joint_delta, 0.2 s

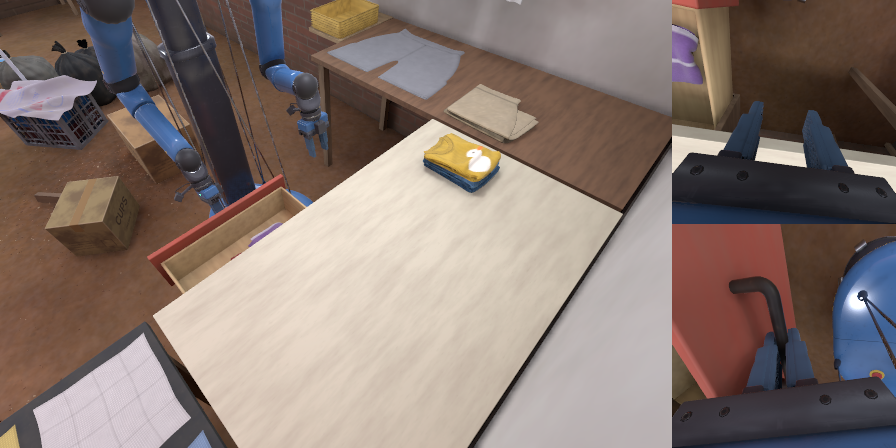R joints -3 -45 108 -3 -36 -84, 215 -215 653, 45 -1 -89, -89 0 -45, 12. L joints -17 -19 129 -3 -101 16, 338 150 812, 17 0 -98, 0 100 0, 46. Torso joints 646. Base. Camera 1057 -445 1566, -46 42 -78, 70 72 -2

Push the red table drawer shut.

R508503498506504493488 L501500500500500499500 B500500500
